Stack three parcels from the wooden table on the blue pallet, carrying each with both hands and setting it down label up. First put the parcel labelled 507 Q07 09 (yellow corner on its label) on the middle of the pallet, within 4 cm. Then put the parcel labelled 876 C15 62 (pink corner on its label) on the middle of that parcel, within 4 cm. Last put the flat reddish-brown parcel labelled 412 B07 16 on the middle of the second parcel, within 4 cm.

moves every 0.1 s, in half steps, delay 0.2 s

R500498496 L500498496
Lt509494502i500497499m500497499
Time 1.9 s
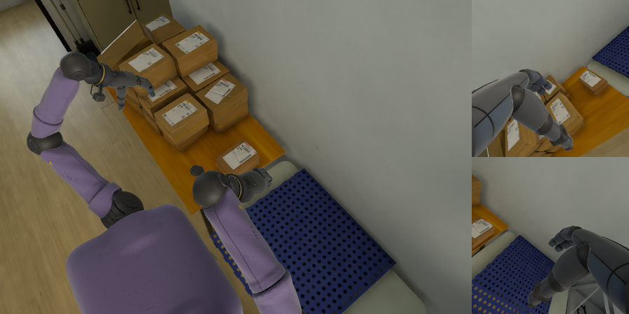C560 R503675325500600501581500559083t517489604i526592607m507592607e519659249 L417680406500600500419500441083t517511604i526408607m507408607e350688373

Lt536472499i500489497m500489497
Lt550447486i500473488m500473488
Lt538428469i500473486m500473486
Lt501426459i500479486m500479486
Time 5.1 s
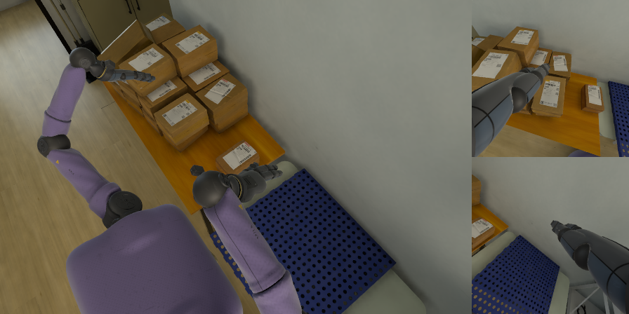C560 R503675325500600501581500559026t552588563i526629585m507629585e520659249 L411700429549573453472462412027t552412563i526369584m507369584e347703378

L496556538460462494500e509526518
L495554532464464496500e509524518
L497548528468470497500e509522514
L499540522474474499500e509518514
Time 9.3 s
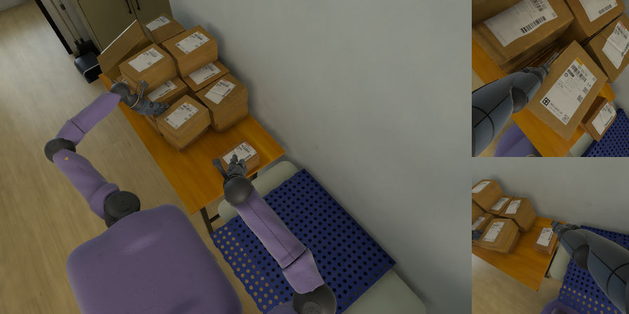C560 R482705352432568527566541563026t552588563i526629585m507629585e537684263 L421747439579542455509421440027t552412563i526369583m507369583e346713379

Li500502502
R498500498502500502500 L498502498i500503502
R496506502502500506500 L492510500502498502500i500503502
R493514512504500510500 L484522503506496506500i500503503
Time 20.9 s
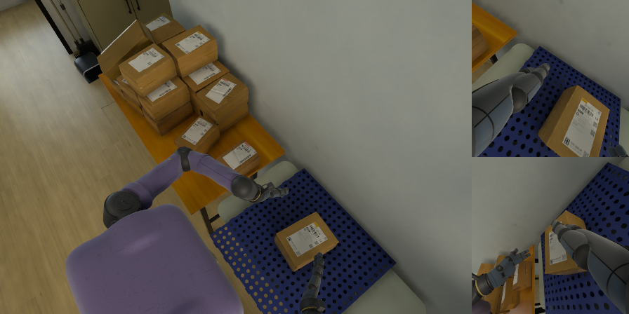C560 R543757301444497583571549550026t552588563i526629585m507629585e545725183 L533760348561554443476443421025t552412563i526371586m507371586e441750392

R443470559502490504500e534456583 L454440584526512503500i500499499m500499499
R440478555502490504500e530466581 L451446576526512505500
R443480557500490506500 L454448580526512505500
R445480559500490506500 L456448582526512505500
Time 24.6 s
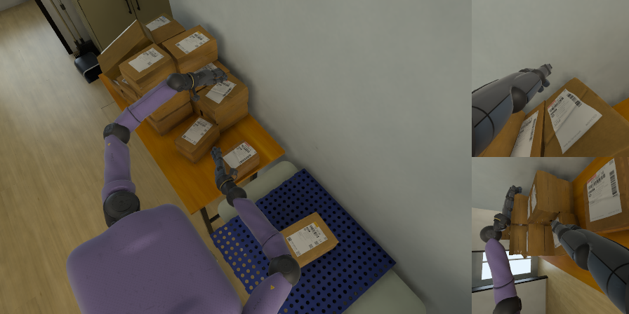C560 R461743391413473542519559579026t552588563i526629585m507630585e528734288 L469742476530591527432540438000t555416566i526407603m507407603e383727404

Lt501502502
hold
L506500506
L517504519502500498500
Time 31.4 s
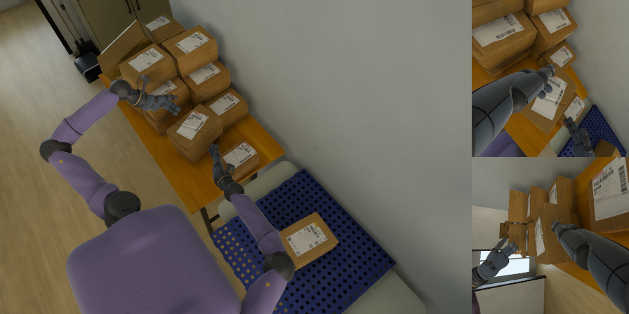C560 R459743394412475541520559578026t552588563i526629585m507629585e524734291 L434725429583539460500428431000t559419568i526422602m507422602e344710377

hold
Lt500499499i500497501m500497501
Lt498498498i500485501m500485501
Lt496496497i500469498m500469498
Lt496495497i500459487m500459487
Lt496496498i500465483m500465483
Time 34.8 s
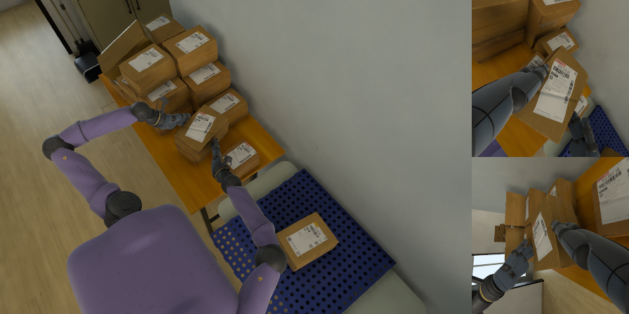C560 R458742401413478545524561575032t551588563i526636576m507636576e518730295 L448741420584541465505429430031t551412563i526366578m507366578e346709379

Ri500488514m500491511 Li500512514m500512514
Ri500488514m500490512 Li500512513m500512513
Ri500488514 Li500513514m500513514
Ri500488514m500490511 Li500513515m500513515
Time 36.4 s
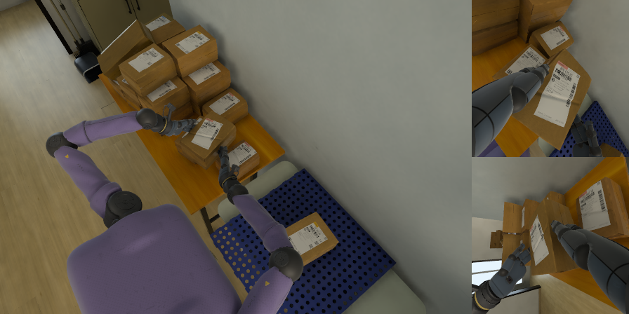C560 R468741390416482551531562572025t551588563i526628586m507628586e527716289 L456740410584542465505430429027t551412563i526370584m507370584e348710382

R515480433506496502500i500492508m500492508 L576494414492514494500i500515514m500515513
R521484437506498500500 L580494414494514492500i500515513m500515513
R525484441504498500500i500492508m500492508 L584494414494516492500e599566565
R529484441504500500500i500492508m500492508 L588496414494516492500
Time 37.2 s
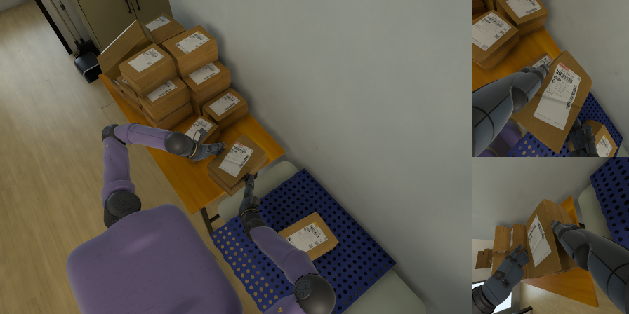C560 R491740363427492568548564560027t551588563i526631583m507631583e538689267 L485739381580543458500430429025t551412563i526372586m507372586e381729404

R540488448504502498500 L588496416494518492500e624524500
R542490448504504498500 L588496414492516494500e620516492
R542490448504502498500i500489513m500489513 L586496414492516494500
R542490448504500500500i500488513m500488513 L584498412494516494500i500513512m500513512
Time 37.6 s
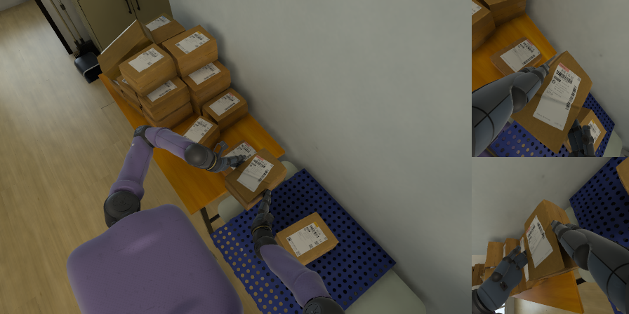C560 R505740350436498577558564550028t551588563i526632582m507632582e540682254 L502739367577542453495430429025t551412563i526372586m507372586e407735407

R543492444506498500500i500487514m500489512 L582498410494516492500
R545494442508496502500 L582498408492516492500
R545494440508494502500 L580500406492516494500i500512512m500512512
R545496440508494502500 L578502406492514494500e588504452
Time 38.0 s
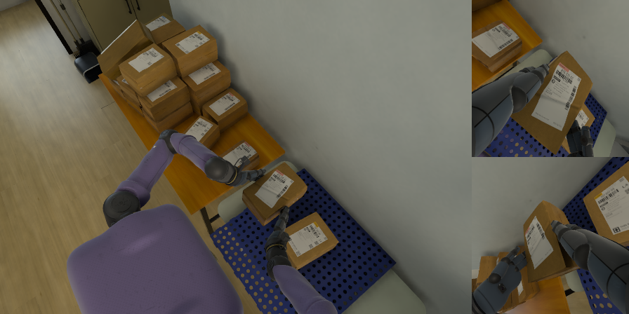C560 R519740336444501583564564542027t551588563i526631583m507631583e543679239 L518739353574542448491430429025t551412563i526371585m507371585e431736402

R543496440508492502500m500489511 L576500406494514492500e582502448
R543498440508492502500m500489511 L574502408494514494500i500513513m500513513e576506444
R539502444508492502500i500487512m500489512 L568508411492514494500e568510445
R530510453i500488512m500488512 L560512419e554514449
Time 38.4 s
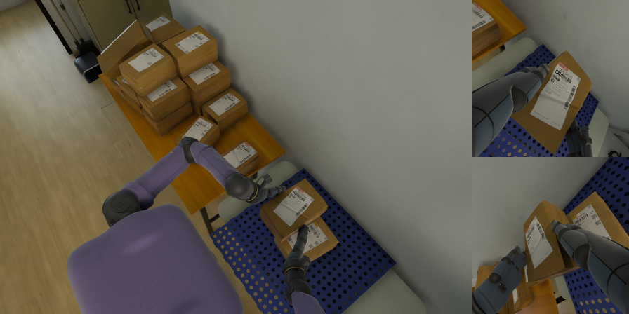C560 R533741321448501585566564539027t551588563i526631584m507631584e547684217 L534740337572542445487430430027t551412563i526369584m507369584e449735393

R518522463506490500500 L545520430
R507540472 L531524440
R495554482i500486514m500486514 L520526451490512494500
R488554491i500485515m500485515 L514520461i500514514m500514514
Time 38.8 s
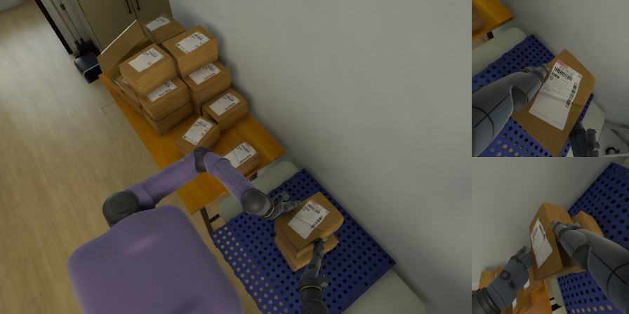C560 R542740311449499586568561540028t551588563i526632582m507632582e547694198 L544744327571543444487430430027t551412563i526369583m507369583e461735383

R480538497i500485515m500485515 L509512470
R474526501 L503504472
Ri500486514m500486514 L501500474i500515514m500515514
L503498476
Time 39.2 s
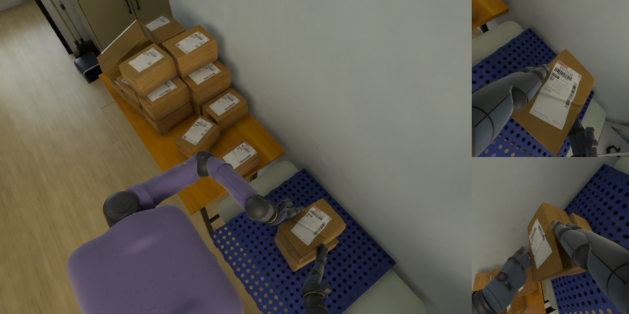C560 R546747308450500587568562539026t551588563i526630584m507630584e548700195 L546749324571542443486430430027t551412563i526369583m507369583e462739380

Li500515515m500515515
R472512507i500487512m500487512
Li500515515m500515515
R474510505 L501496478i500515514m500515514
R478510501i500488511m500488511 L499496484i500514513m500514513
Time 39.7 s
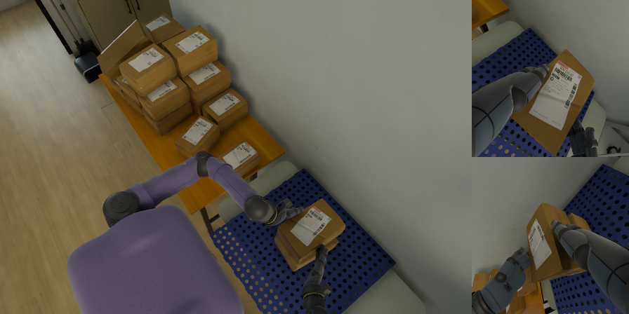C560 R546748307450501587569562539025t551588563i526629586m507629586e548701194 L546749324571542443486430430027t551412563i526370584m507370584e462739380

R486508495i500489510m500489510 L494496494i500514513m500514513
R496496490 L486494507i500513512m500513511
R499478486 L477484521494504496500e473500527
R503458484 L468472534496502498500i500507506m500507506
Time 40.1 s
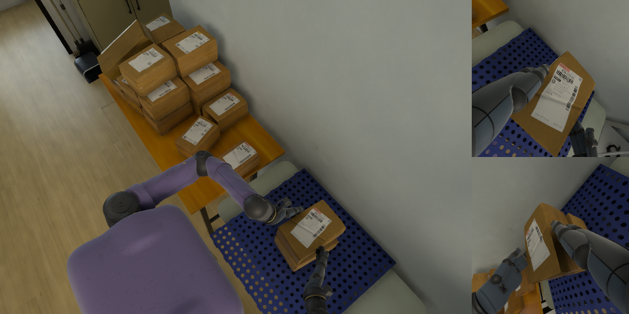C560 R547749305449501586568562539021t551588563i526624590m507624590e548704192 L545749324570542442485429431023t551412563i526374588m507374588e461739381

R501436488i500497503m500497503e487524469 L460456544498498500500i500502501m500502501
R498424496i500507494m500507494 L454448550500494502500i500491492m500491492
R487426515498498502500i500511489m500512489 L450450552502492504500i500488489m500488489
R472438535494498504500i500510490e508442536 L448458554502490504500
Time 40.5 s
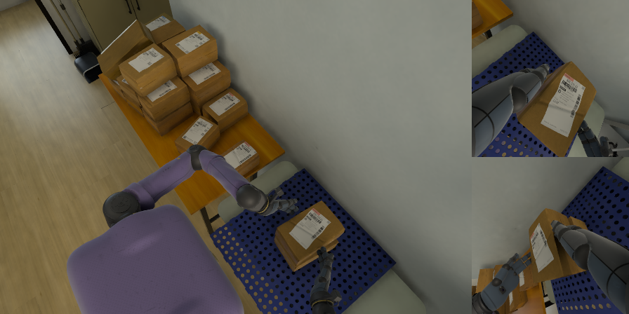C560 R549744302446499584565563542014t551588563i526618596m507618596e544710184 L540745330570540441484428432013t551412564i526383597m507383597e455737388

R459458558492500506500i500506494m500506494e511414570 L447472557502488504500i500495494m500495494
R449474572490500506500 L445482557502488504500
R446484581488502507500 L445488559502490506500e447490530
R448488581488502507500i500501499m500501499 L447492557502490506500e445490529
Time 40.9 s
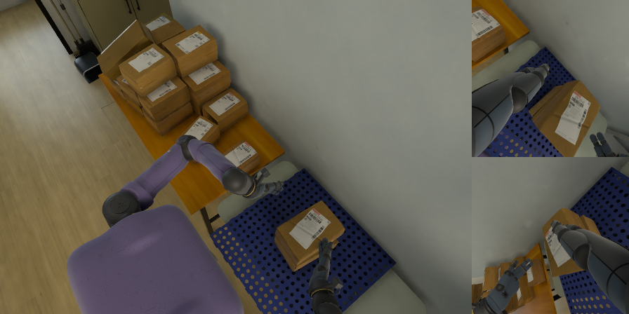C560 R546730307445500584563565541024t552588563i526628587m507628587e545697191 L530736341573542446490429431024t551412564i526372587m507372587e447733395

R446490583488502507500 L445492557502488504500e441494527
R444490585486502509500 L445492557502488504500e439496525
R442488589486500507500 L443492561502488506500
R442490587488500507500 L443492561502488506500
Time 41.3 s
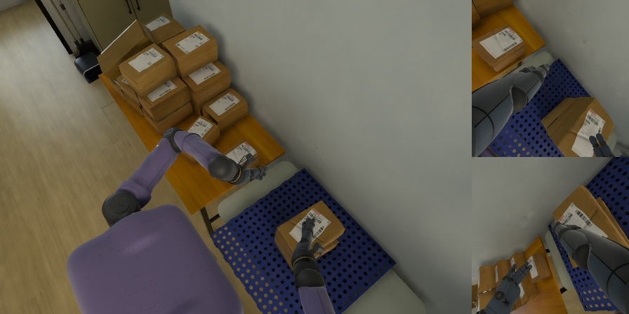C560 R533727327446504584559573534026t551588563i526630584m507630584e539672218 L517734356576546454500430429026t551412563i526371585m507371585e435731401

R444498585488502509500i500499500m500499500 L443494559502488506500
R444506583488502509500 L443500559504488506500
R448522579488500507500 L445510559504488506500
R453538572488500507500 L445518559502490504500
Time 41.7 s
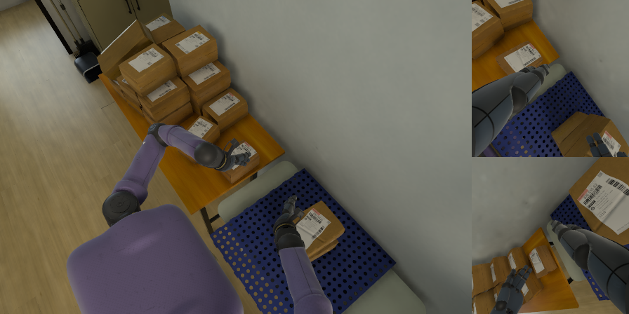C560 R521726347446509583555580526026t551588563i526630584m507630584e530665241 L505733370578550462510431428026t551412563i526371585m507371585e420730406

R457552568490500506500i500500501m500500501 L445526559502490504500
R457562564490500504500i500501500m500501500 L447530557502488506500
R457566564490502504500 L447530557502488506500e422492492
R457568564490502506500 L447532557502488504500
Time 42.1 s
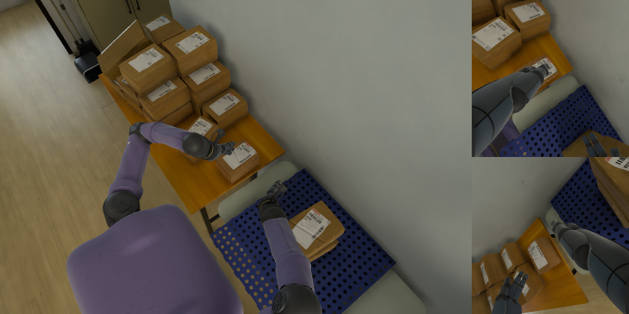C560 R510735364445514582550584519026t551588563i526629584m507629584e524669261 L493738384579554470518433428026t551412563i526371585m507371585e402731407

R457568564490500506500 L445532557502488504500
R459568564490500506500 L447532557504488506500
R463562558492502504500i500500499m500500499e491580560 L450530554504490506500
R466554550494502504500e496580548 L456526548502492504500
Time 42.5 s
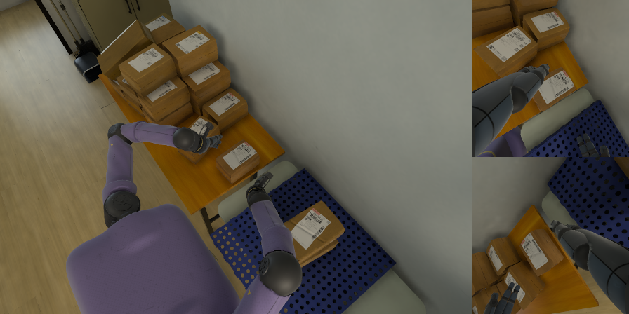C560 R501750379444518581546588512026t551588563i526630584m507630584e519680279 L481745397579557478527435429026t551412563i526371585m507371585e384729404

R474542539494502504500i500499500m500499500 L468518536502492504500
R481526525496500502500i500500501m500500501 L479510521
R492510510498500500500 L488504509
L494500500500498500500
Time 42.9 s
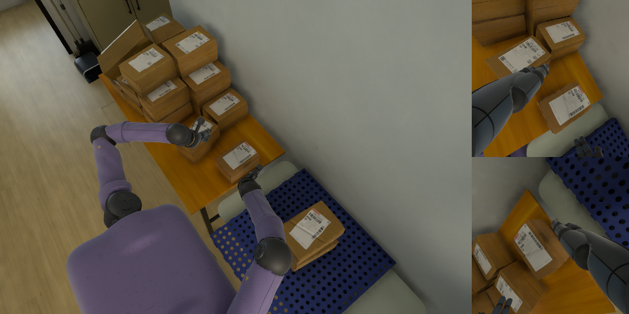C560 R493763391444520580543590507026t551588563i526630584m507630584e517695290 L472752408579560485534437430026t551412563i526371584m507371584e372726400

hold
Ri500500499m500500499
hold
L500496498
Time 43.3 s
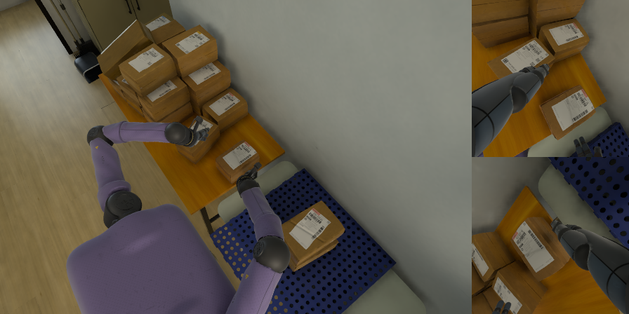C560 R493765393444521580543590506026t551588563i526630585m507630585e516698291 L470753410579560486535438430026t551412563i526371584m507371584e370725399

L500498498
L502510498
L502524500
R498498498 L504542502
L504554502
L502554500
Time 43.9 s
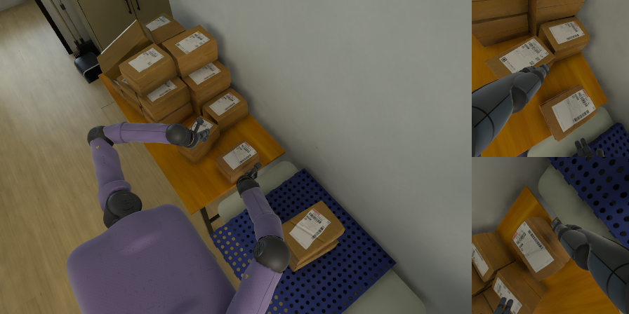C560 R493765392444521580543590506027t551588563i526630584m507630584e516698291 L470755410579560486535438430026t551412563i526371584m507371584e370726399

R500496496 L498544500
L490526506
L481510515
L469502523
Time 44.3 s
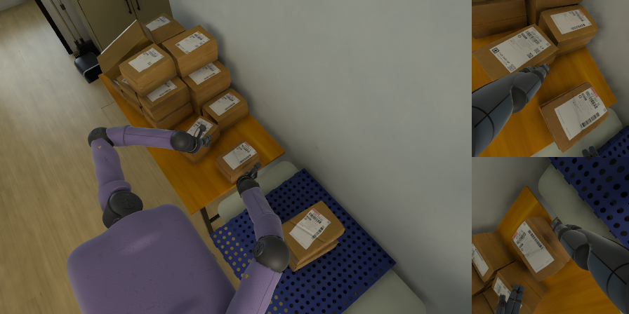C560 R493765393444521580543590506027t551588563i526630584m507630584e516698291 L471767411578560486535438430026t551412563i526371584m507371584e370728399

L461498532i500499499m500501501
L460498536i500499499
L460498536i500499499m500499500
L460496536i500499499
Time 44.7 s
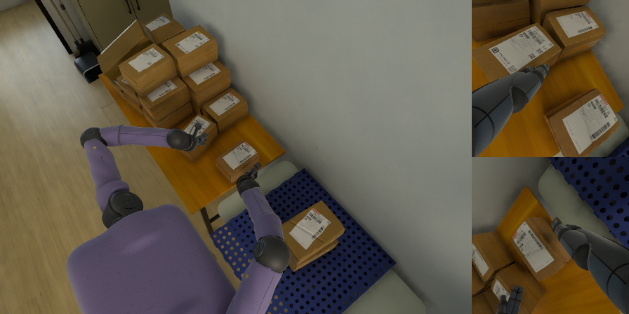C560 R493765393444521580543590506027t551588563i526630584m507630584e516698291 L465769416579560486535438430025t551412563i526371585m507371585e364723396

L463492532m500499499
L477484517
L492472504500500500500i500499499
L508458494500504498500
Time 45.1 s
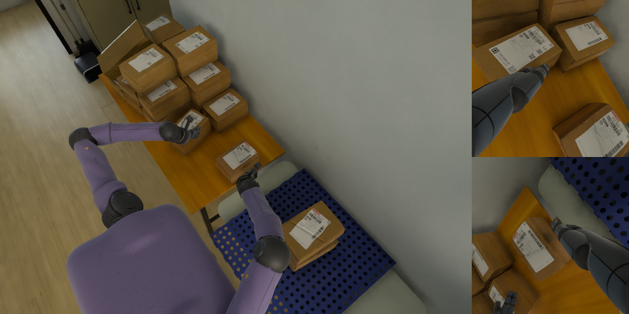C560 R493765393444521580543590506027t551588563i526630584m507630584e516698291 L457769424579560486535438430026t551412563i526371585m507371585e359718392

L521450483498510496500i500499499
L537458468496518490500
L548472462495524486500m500500499
L554478459493528484500m500501500
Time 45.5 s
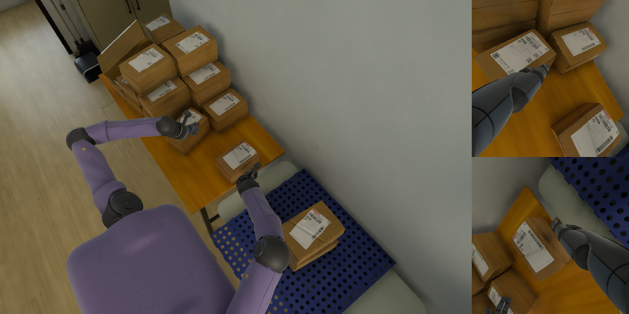C560 R493765393444521580543590506027t551588563i526630584m507630584e516698291 L458762424579559483532436430026t551412563i526370584m507370584e358717392

L556480459493528482500
L556480459493528482500
L552480462493526482500
L539484470495520486500
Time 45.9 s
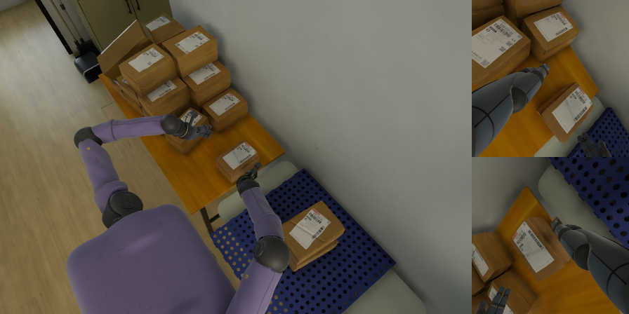C560 R493765393444521580543590506027t551588563i526630584m507630584e516698291 L469757415580548464510431429026t551412563i526370584m507370584e363721395

L523490479498514492500
hold
L502496496
hold
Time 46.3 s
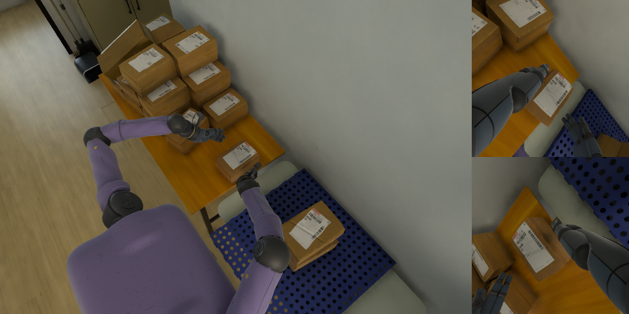C560 R493765393444521580543590506027t551588563i526630584m507630584e516698291 L478754409577539450492428431026t551412563i526370584m507370584e368725398

hold
R498500502 L504506498
R496502506e510526502 L508518498
R494506510 L510536500
R495506512 L510546500
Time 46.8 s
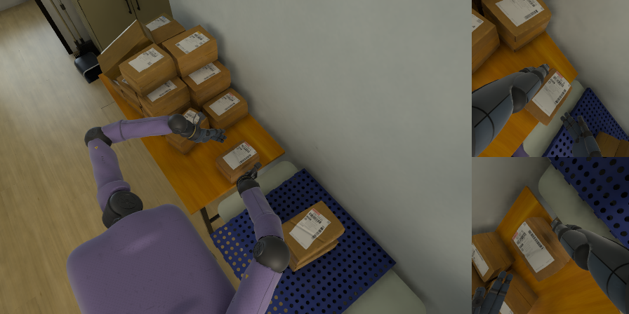C560 R493765393444521580543590506027t551588563i526630584m507630584e516699292 L479754409577539450492428431026t551412563i526370584m507370584e368726399

R489506513 L508550498
R489504513e497530512 L506548496
R486502511e500532508 L506542492
R488500509 L508534490
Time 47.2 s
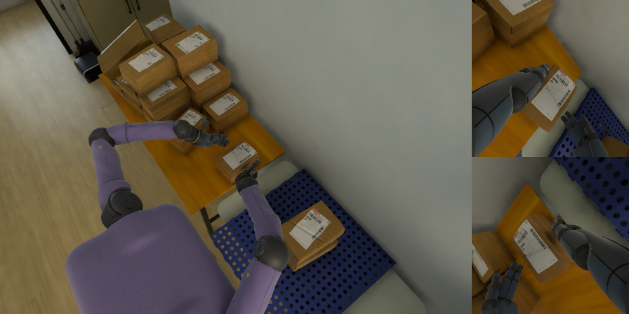C560 R491767396444521580543590506027t551588563i526630584m507630584e516704293 L481764409577539450491428432026t551412563i526370584m507370584e370728399

R488498509 L509520486
R484498511 L511510481
R483498515e494536510 L515502477e516508507
R483496517e496544510 L519498473
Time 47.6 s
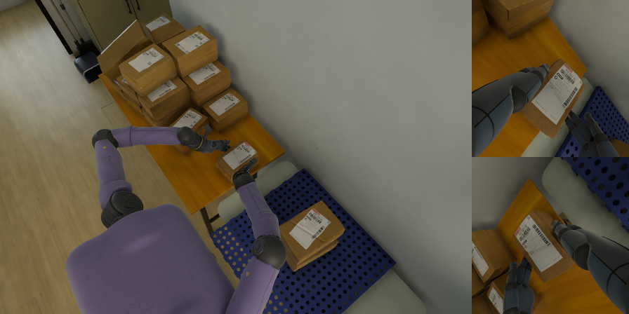C560 R489767399444521580543590506027t551588563i526630584m507630584e515708295 L483772407577539450491428431026t551412563i526370584m507370584e372732400

R483494515i500499500m500499500e494540508 L519494473i500501502
R483488513e496534506 L517488475i500503504m500503504
R488480505i500497504m500497504e506524500 L515480475i500504505m500505507
R492470500i500495506m500495506e514514493 L515474477i500505507
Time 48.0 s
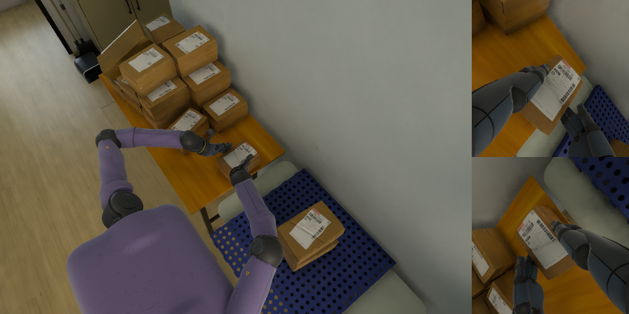C560 R487768402446524581544590503030t551588563i526634580m507634580e514713297 L485773404578540451493429430031t551412563i526366578m507366578e375733401

R492468496e514510495 L513472479i500507509
R490476498i500492511m500492511e508512498 L509480482i500508510
R488482501i500490513m500490513 L507488484i500508510m500507509
Ri500489514m500489514 L507492484m500507509
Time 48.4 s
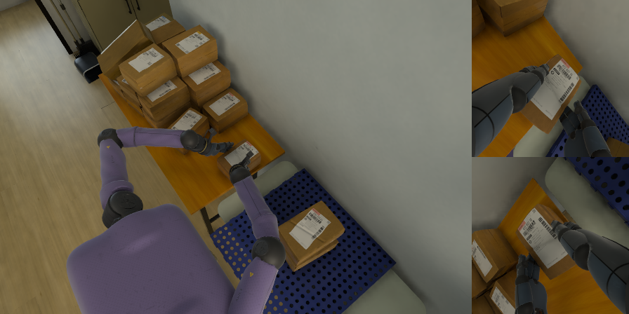C560 R487764402446524581544590502032t551588563i526636575m507636575e516714296 L487768402578541452494429430031t551412563i526365578m507365578e376733401

Ri500489514m500489514 Li500508510m500508510
R488490503508494504500i500488514m500488514 Li500509511m500509511
R486490505i500488514m500488514 Li500510512m500510512
R484490505i500488514m500488514 Li500510512m500510512
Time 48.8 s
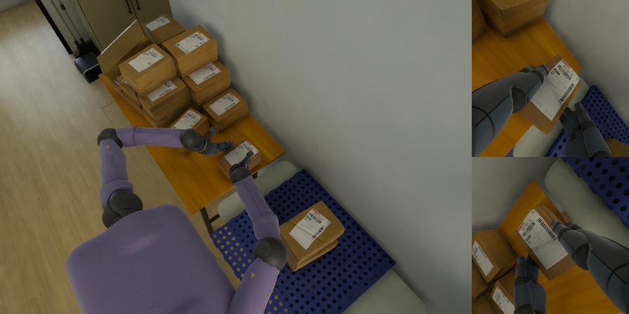C560 R487763402447525581544590502030t551588563i526634578m507634578e516714295 L487767403578541452494429430031t551412563i526366578m507366578e376732401

Li500511513m500511513
Ri500488514m500488514
Ri500489513m500489513 Li500512514m500512514
R486486503i500487514m500487514 L513494475i500513514m500513514
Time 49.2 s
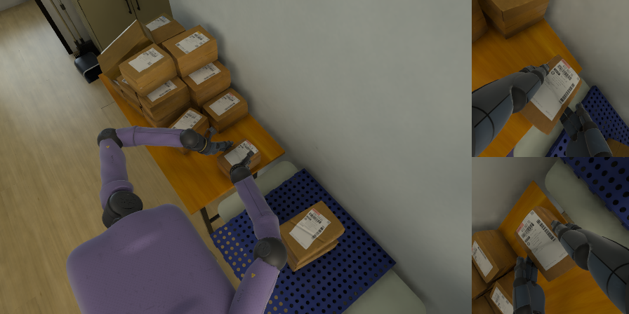C560 R488763402447526581545589501029t551588563i526632581m507632581e517714295 L487767403578542453495430429030t551412563i526366579m507366579e376732401

R488480499i500489512m500489512 L517488471i500513515m500513515
R496468490512494507500e529516485 L524474465i500514515m500514515
R503456482514492509500e547522474 L532462456i500515515m500515515
R515446471515490511500i500488513m500488513e558526465 L542452446i500515515m500515516
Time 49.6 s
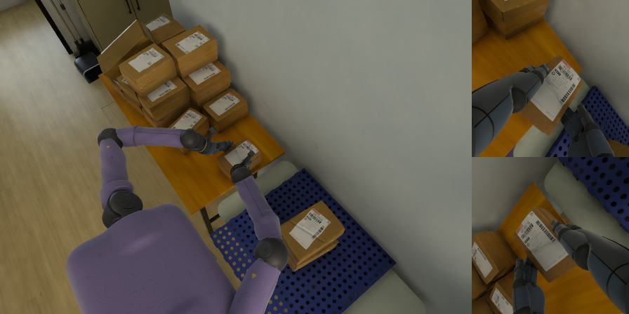C560 R489762401447526581545589501028t551588563i526631583m507631583e518713294 L487766402578542453495430429029t551412563i526368581m507368581e376732402

R518434465517490511500i500487514m500487514e564530457 L547442438i500515515m500515515
R520430459517490511500i500486514m500486514e564540451 L549438434
R524426455517490511500e560534447 L551438430
R526426451519490511500i500485515m500485515e554516445 L553436423492510494500
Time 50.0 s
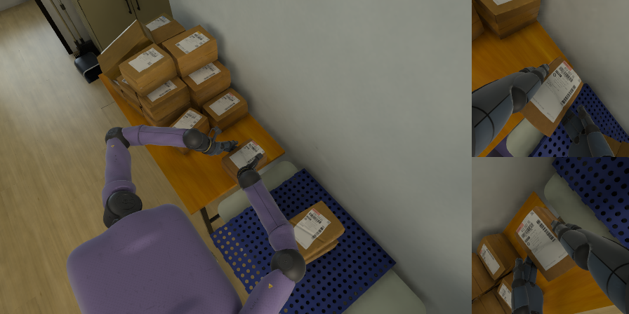C560 R495753394446522581543590504028t551588563i526632582m507632582e530714286 L493757396578542454496430429027t551412563i526370584m507370584e383734404

R524426447519490511500i500485514m500485514e549502440 L552436419
R523426445519490513500e547502436 L552436417
R523426443521490513500e543504436 L552436415492512492500i500514513
R525426443521490513500i500485514m500485514e539506434 L552438413m500514513
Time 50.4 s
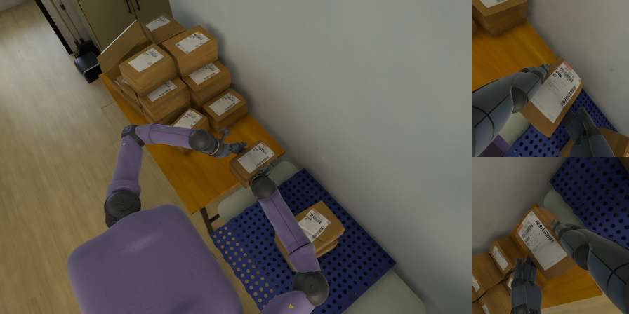C560 R505740381444517581540591508026t551588563i526630584m507630584e542714273 L502744386578543454496430429026t551412563i526370585m507370585e398733407

R523424443521488511500i500486513m500486513 L552436413
R523426443521488511500 L552436413492510494500
R525428443519490513500i500487513m500487513 L552438413
R527432441519490513500 L554444411
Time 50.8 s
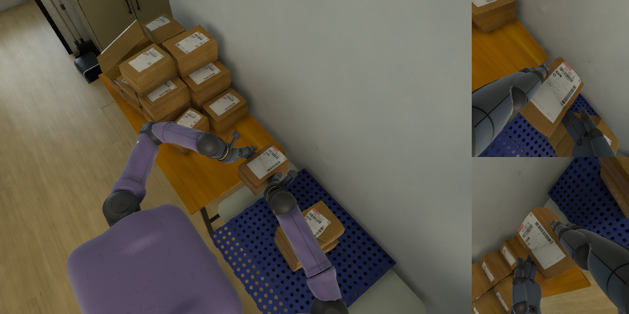C560 R515726367443510581536592514025t551588563i526629585m507629585e551711257 L511731373577542453494430429026t551412563i526370584m507370584e417729407

R529440441519490511500 L556452409490512494500e585472468
R531456436518490509500 L560466407
R533470434i500487512m500487512 L562480403m500515514
R537484432e511534429 L565492399492510492500
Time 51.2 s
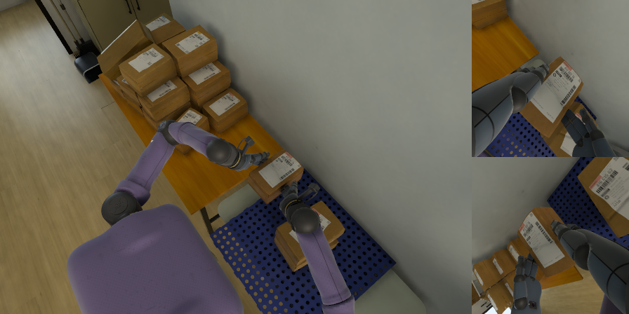C560 R526714352442505581532593518026t551588563i526630585m507630585e556711242 L521719359576543452494430429026t551412563i526370584m507370584e435721401

R539490430e507534426 L567498395i500515514
R539494430e501534430 L567502395
R537496432514494505500 L567502397490510494500
R533500438 L561506401
